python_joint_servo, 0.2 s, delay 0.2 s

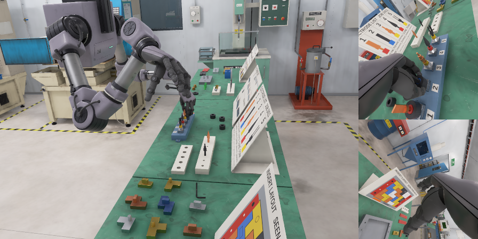R joints 25 32 122 -7 -104 -1, 482 -505 443, 2 -57 -82, 96 -23 19, 96, tips 15 -12 123, 26 105 124, 5 106 125, -16 106 122, -40 102 103. L joints -15 33 111 55 -64 -41, 370 333 68, -1 0 -100, -67 74 1, 29, tips 14 -28 124, 23 -71 126, 5 -71 125, -12 -43 56, -28 -40 51. Torso joints 613. Base. Camera 670 -1210 666, -20 90 -38, 98 19 -6
right.servo_j([0.438, 0.560, 2.129, -0.114, -1.811, -0.024])
right.gripper.move(0.096)
right.move_thumb(0.015, -0.012, 0.123)
right.move_index(0.026, 0.105, 0.124)
right.move_middle(0.005, 0.106, 0.125)
right.move_ring(-0.016, 0.106, 0.122)
right.move_little(-0.040, 0.102, 0.103)
left.servo_j([-0.264, 0.571, 1.943, 0.956, -1.120, -0.716])
left.gripper.move(0.029)
left.move_thumb(0.014, -0.028, 0.124)
left.move_index(0.023, -0.071, 0.126)
left.move_middle(0.005, -0.071, 0.125)
left.move_ring(-0.012, -0.043, 0.056)
left.move_little(-0.028, -0.040, 0.051)
torso.move(0.613)
base.move(0.000, 0.000, 0.000)

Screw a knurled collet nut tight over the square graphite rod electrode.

right.servo_j([0.439, 0.558, 2.128, -0.117, -1.811, -0.027])
left.servo_j([-0.363, 0.278, 2.027, 0.198, -1.003, 0.100])
left.gripper.move(0.028)
left.move_thumb(0.015, -0.026, 0.124)
left.move_index(0.023, -0.070, 0.125)
left.move_middle(0.005, -0.069, 0.125)
left.move_ring(-0.012, -0.040, 0.066)
left.move_little(-0.027, -0.038, 0.060)
